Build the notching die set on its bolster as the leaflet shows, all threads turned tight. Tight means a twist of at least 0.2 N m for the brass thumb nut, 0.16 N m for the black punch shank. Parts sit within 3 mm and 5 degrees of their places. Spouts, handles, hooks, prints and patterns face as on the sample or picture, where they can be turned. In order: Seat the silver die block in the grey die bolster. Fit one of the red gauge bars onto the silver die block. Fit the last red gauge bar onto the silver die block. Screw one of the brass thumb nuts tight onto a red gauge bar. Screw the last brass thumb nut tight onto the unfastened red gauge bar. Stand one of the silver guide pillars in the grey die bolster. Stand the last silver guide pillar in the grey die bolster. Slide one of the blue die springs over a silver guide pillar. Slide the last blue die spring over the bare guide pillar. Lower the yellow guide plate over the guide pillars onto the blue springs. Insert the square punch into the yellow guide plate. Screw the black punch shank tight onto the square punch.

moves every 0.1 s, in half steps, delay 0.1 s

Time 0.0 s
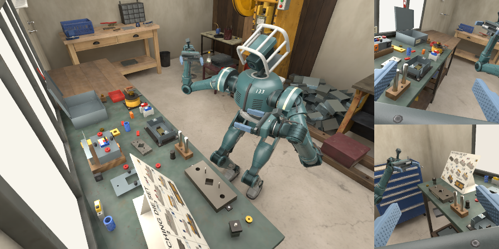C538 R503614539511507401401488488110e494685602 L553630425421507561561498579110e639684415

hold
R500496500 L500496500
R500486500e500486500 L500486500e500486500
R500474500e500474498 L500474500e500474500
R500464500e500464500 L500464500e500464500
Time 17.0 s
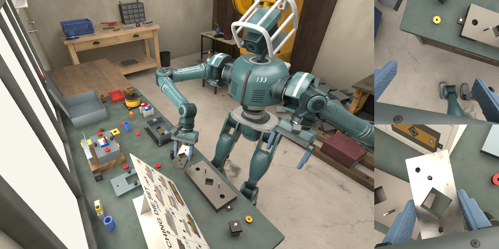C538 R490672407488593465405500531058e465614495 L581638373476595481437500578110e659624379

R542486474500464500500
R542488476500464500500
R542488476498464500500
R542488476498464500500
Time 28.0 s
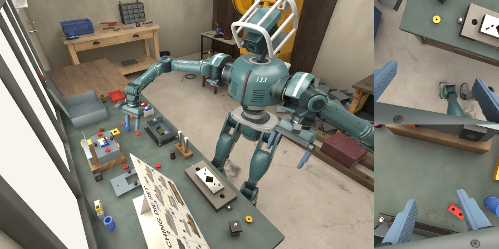C538 R417675468484596478415499553058e463616545 L581638373476595481437500578110e659624379

R441502576495536505500
R445502575493536507500
R447504577493534507500
R445508579495534505500
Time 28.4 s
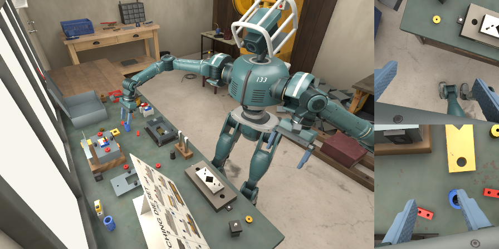C538 R403676485474594479432498574058e466617554 L581638373476595481437500578110e659624379

R447516577495534505500
R452526570495532505500
R462536556497526505500
R472540538497518505500
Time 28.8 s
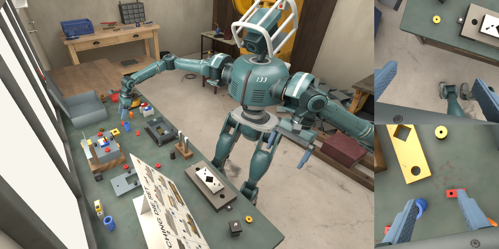C538 R392679502466592482453500589058e468618559 L581638373476595481437500578110e659624379

R485534519
R495524507500502500500
R500512502
hold
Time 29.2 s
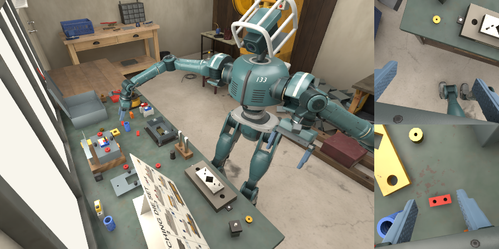C538 R388686507463591484461501592058e468620559 L581638373476595481437500578110e659624379

hold
hold
R500506500
R502514500
R504526501500502502500
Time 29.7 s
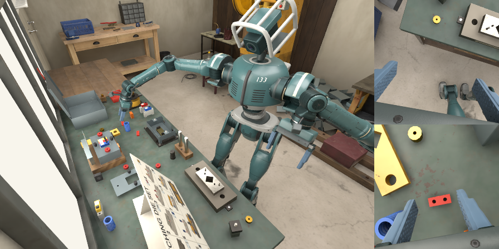C538 R388687507463591484461500592058e468620559 L581638373476595481437500578110e659624379

R504534501
R502536502
R500532500
R500522500e497496494
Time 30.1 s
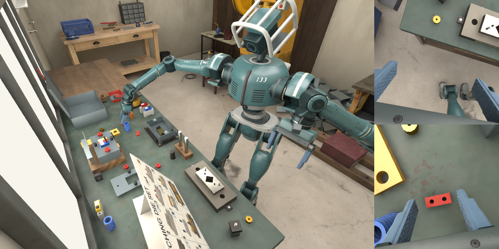C538 R389694507462591484462500592058e468621558 L581638373476595481437500578110e659624379

R500514502
hold
hold
R500500500
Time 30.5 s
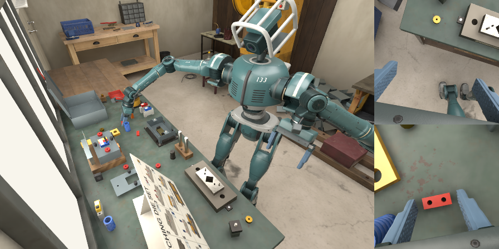C538 R389698508462591484462500592058e467621557 L581638373476595481437500578110e659624379

hold
R500500500500500500460
R500500500500500500460
R500500500500500500460
R500500500500500500460
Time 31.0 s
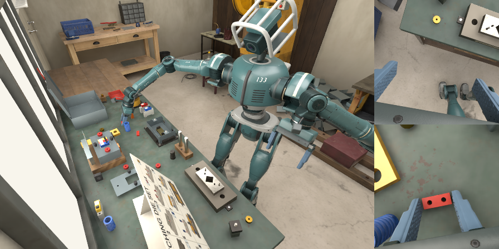C538 R389698508462591484462500592040e467621557 L581638373476595481437500578110e659624379

R500500500500500500490
R500500500500500500490
R500500500500500500490
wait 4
R500492500
R500478500
R502458498
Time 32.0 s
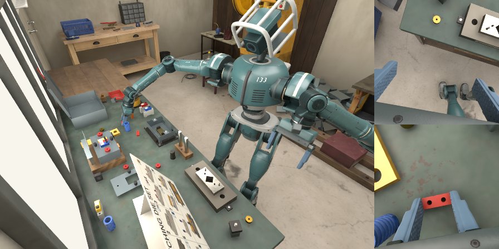C538 R389697508462591484462500592039e467621557 L581638373476595481437500578110e659624379

R505442495500498500500
R516430485500496500500
R526426475500494500500
R540436462500492500500
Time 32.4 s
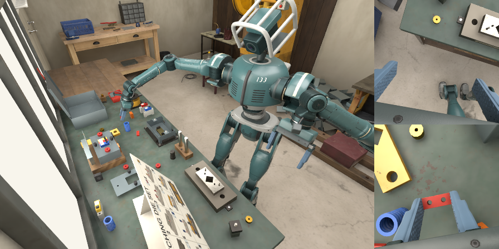C538 R391685506462591484461500592039e469618561 L581638373476595481437500578110e659624379

R551448454500490498500
R562464442500488498500
R573478432500486500500
R578490427500484500500
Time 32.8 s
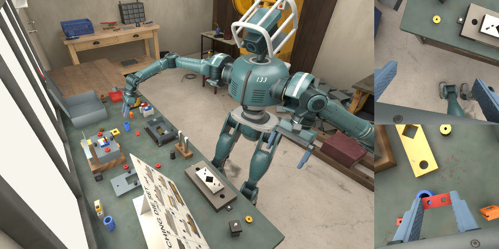C538 R401673496464591481454500589039e470617563 L581638373476595481437500578110e659624379

R580496424500482498500
R580498424500482498500
R582498424500482500500
R582498424500484500500e484494468
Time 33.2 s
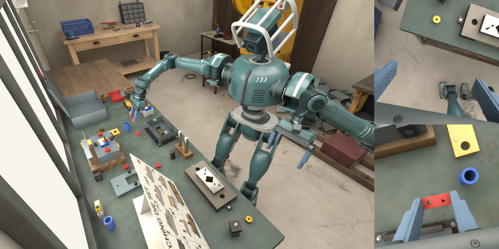C538 R419672480466591477443500582039e469617561 L581638373476595481437500578110e659624379

R580498424500484498500e483490461
R580498426500482500500e482492457 Le496504499
R580498426500482500500e481496451
R580496426500484500500e481494440
